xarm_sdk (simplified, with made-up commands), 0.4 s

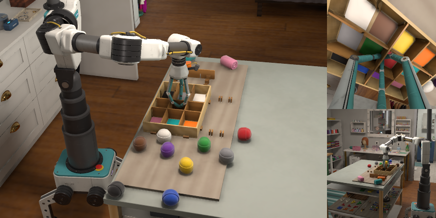R 526 -113 42, 0 -5 -100, -12 -99 5, 0, tips 0 -6 198, 2 4 199, -5 4 198. Base. Camera 668 -1788 1158, -11 82 -56, 99 10 -4
arm.set_servo_cartesian([526.3, -113.4, 42.3, 177.4, -0.2, -6.6])
arm.set_gripper_position(0)
arm.move_thumb(0.0, -6.3, 197.8)
arm.move_index(2.2, 4.2, 199.1)
arm.move_middle(-4.5, 4.0, 198.1)
base.move(0.0, 0.0, 0.0)

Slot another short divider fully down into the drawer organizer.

arm.set_servo_cartesian([526.3, -113.4, 41.1, 177.4, -0.2, -6.6])
arm.set_gripper_position(67)
arm.move_thumb(0.0, 1.2, 194.8)
arm.move_index(-7.3, -1.7, 194.1)
arm.move_middle(5.0, -2.0, 194.1)
base.move(0.1, 0.0, 0.0)
